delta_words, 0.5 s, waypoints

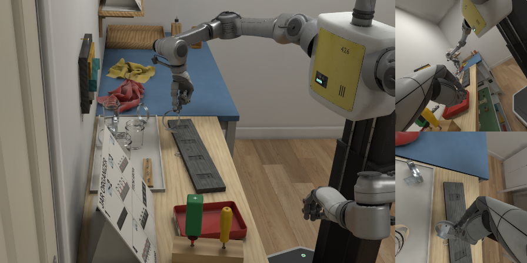R -32 815 1770, -12 84 -52, 49 51 71, 0, tips 17 41 134, 18 64 135, 7 49 68, -11 47 60. L 354 774 1062, -18 88 44, 33 47 -82, 0, tips 19 -53 132, 24 -61 136, 6 -49 132, -11 -55 131. Camera 968, 3 46 89, 100 -6 0

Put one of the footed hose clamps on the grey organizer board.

R right 23 down 4 near 17 tipaway 9 cw 27 tipright 13t504527488i504472487m500500500r500500500 L right 0 open 1t502479489i497519492m500502499r500500500
